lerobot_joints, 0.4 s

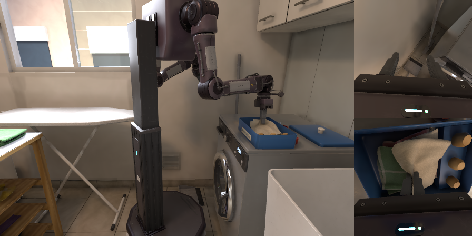R joints 0 9 1 94 1 -99 28, 435 -311 85, -9 -15 -98, -50 -85 18, 3. L joints -7 -1 10 122 -10 -82 0, 495 287 232, 52 8 -85, 2 -100 -8, 60. Torso joints 929. Base. Camera -451 -899 407, 49 82 -30, 86 -51 0
{"right_j1.pos": 0.2, "right_j2.pos": 9.0, "right_j3.pos": 1.0, "right_j4.pos": 94.1, "right_j5.pos": 1.2, "right_j6.pos": -99.5, "right_j7.pos": 27.6, "right_grip.pos": 3, "left_j1.pos": -7.4, "left_j2.pos": -1.2, "left_j3.pos": 10.5, "left_j4.pos": 122.1, "left_j5.pos": -9.9, "left_j6.pos": -82.3, "left_j7.pos": -0.4, "left_grip.pos": 55, "t1.pos": 928.9, "forward.pos": 0.0, "left.pos": 0.0, "turn_left.pos": 0.0}

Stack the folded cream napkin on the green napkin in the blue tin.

{"right_j1.pos": 3.9, "right_j2.pos": 8.3, "right_j3.pos": -4.4, "right_j4.pos": 85.7, "right_j5.pos": 2.6, "right_j6.pos": -94.5, "right_j7.pos": 31.1, "right_grip.pos": 1, "left_j1.pos": -7.3, "left_j2.pos": -1.2, "left_j3.pos": 10.6, "left_j4.pos": 122.0, "left_j5.pos": -9.9, "left_j6.pos": -82.3, "left_j7.pos": -0.5, "left_grip.pos": 55, "t1.pos": 928.9, "forward.pos": -0.1, "left.pos": -0.1, "turn_left.pos": 0.0}
